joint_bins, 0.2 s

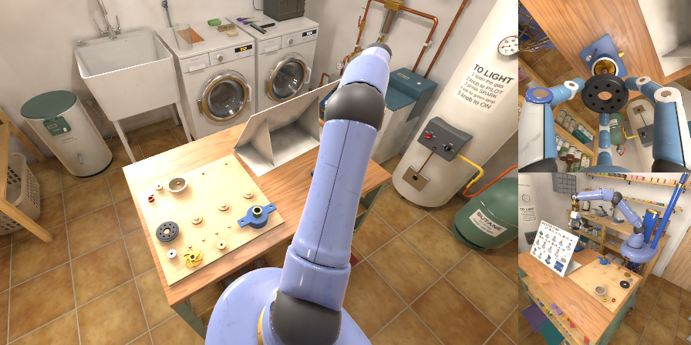R joints 45 45 -11 59 8 77 3, 431 -451 213, 0 1 -100, 53 -84 -1, 66, tips 0 -41 146, 37 20 146, -35 20 146. Torso joints 592. Base. Head -29 49. Camera 9 113 754, 58 -32 -75, -48 -88 0

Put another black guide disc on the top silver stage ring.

128 132 129 138 129 114 127 93 128 128 128 128 128 128 128 128 128 128 128 128 128 128 128
